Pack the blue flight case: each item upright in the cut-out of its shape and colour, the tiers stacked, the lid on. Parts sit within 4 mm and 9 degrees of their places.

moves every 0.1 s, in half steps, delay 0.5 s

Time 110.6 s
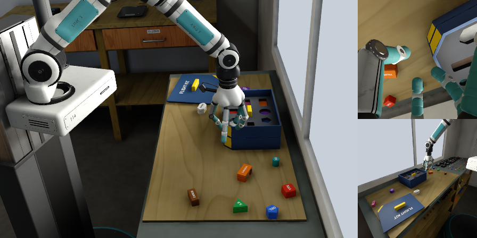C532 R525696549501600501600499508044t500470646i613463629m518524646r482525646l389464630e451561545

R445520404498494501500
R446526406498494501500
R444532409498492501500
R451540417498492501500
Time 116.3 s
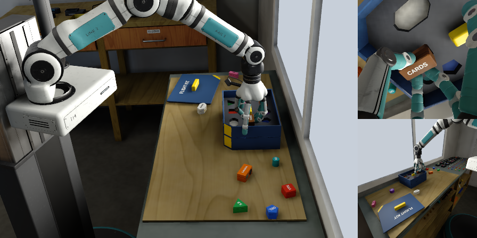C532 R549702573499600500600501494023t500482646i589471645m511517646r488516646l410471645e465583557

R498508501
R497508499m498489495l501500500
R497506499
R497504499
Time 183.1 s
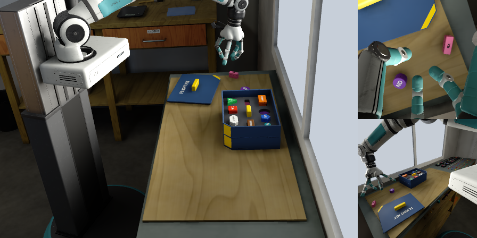C532 R541693696481598502598518507037t500473647i613463629m516522647r485521646l387464629e467591655

R515544539506436487500
R514556537506438487500
R511566528505452490500
R506564519504468494500
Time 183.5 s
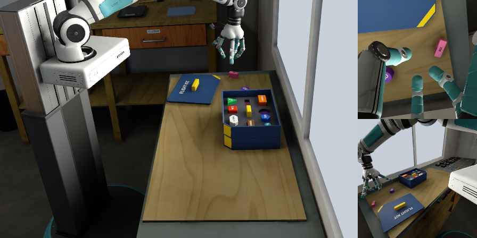C532 R543694701488599498592512536037t500473647i613463629m516522647r485521646l387464629e466596659

R501552508503484497500
R499536503503494497500
R498516501
hold
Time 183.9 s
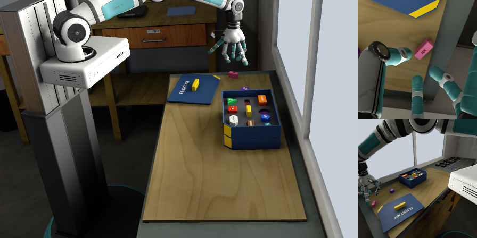C532 R548705710498600498567503574037t500473647i613463629m516522647r485521646l387464629e467606663

R497496499500500500500
hold
hold
hold
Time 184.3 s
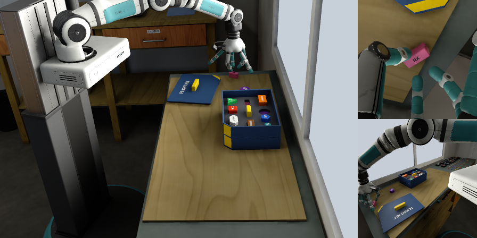C532 R549716712500600500558500581037t500473647i613463629m516522647r485521646l387464629e468612664

hold
R495498497
R494498496
hold
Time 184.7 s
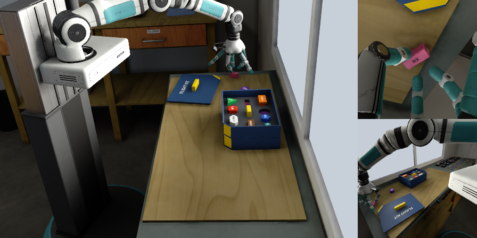C532 R549716712500600500558500581037t500473647i613463629m516522647r485521646l387464629e468612664

hold
R497496499
hold
R497502499t500503500m498497500r501498500
R497514499t500505500m497496500r502497500
R497520499t500505500
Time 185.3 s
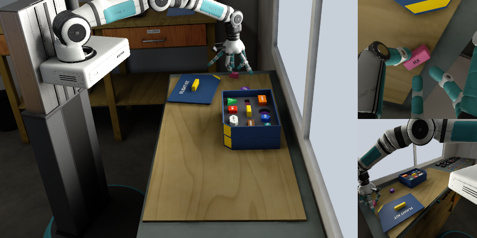C532 R548716712500600500558500581037t500473647i613463629m516522647r485521646l387464629e468611664

R497520499t500505500m497496500r502497500
R497512499t500505500m497496500r502497500
R497504497t500505500m497496500r502497500
Rt500505500m497496500r503497500
Rt500505500m497496500r503497500
Rt500501500m499499500r503496501
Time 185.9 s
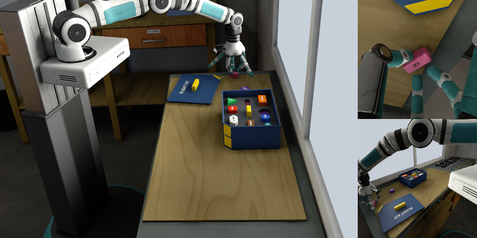C532 R549719712500600500558500581029t500478647i613463629m514518647r486519646l387464629e468615664

Rt500502499m499498499r500499500
Rt500507496i499501501m496494496r502496497l501500501
R497498499t500513493i496502504m493491494r504493494l504501504
Rt500516491i493503506m492488492r506490493l506502505
